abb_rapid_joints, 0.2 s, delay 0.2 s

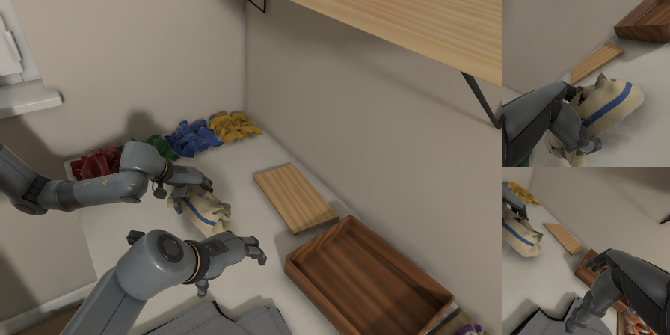R joints 56 92 -74 138 32 -42 70, 523 -173 165, 17 6 -98, 93 33 18, 96, tips 18 -13 122, 29 105 124, 6 107 124, -18 107 121. L joints 10 12 -32 116 -14 -91 47, 529 122 65, 5 1 -100, -97 -23 -5, 65, tips 17 -5 123, 27 -86 125, 6 -86 125, -16 -84 121. Torso joints 614. Camera 405 -538 740, 31 70 -64, 92 -38 3
T_ROB_R: MoveAbsJ [55.8,91.8,-73.8,138.5,32.2,-41.9,70.2], vmax, fine, tool0;
T_ROB_R: g_MoveTo 96.0;
T_ROB_R: Set_thumb [17.5,-13.0,121.9];
T_ROB_R: Set_index [29.0,105.1,123.8];
T_ROB_R: Set_middle [5.6,106.9,124.3];
T_ROB_R: Set_ring [-18.0,106.8,121.2];
T_ROB_L: MoveAbsJ [9.5,12.1,-31.6,116.2,-14.3,-90.8,46.9], vmax, fine, tool0;
T_ROB_L: g_MoveTo 65.0;
T_ROB_L: Set_thumb [16.6,-4.9,123.4];
T_ROB_L: Set_index [27.2,-86.5,124.9];
T_ROB_L: Set_middle [5.6,-86.3,124.7];
T_ROB_L: Set_ring [-15.9,-83.6,121.5];
Set_torso [613.8];

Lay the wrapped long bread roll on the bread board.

T_ROB_R: MoveAbsJ [55.8,91.9,-73.8,138.6,32.3,-41.9,70.1], vmax, fine, tool0;
T_ROB_R: Set_thumb [17.3,-13.2,122.4];
T_ROB_R: Set_index [29.3,106.6,124.0];
T_ROB_R: Set_middle [5.6,106.9,124.2];
T_ROB_R: Set_ring [-18.2,106.6,121.3];
T_ROB_L: MoveAbsJ [12.8,12.8,-30.9,113.4,-11.6,-90.0,47.4], vmax, fine, tool0;
T_ROB_L: g_MoveTo 50.1;
T_ROB_L: Set_thumb [17.3,-18.0,123.4];
T_ROB_L: Set_index [27.2,-79.8,125.0];
T_ROB_L: Set_middle [5.6,-83.2,124.5];
T_ROB_L: Set_ring [-15.9,-81.7,121.4];
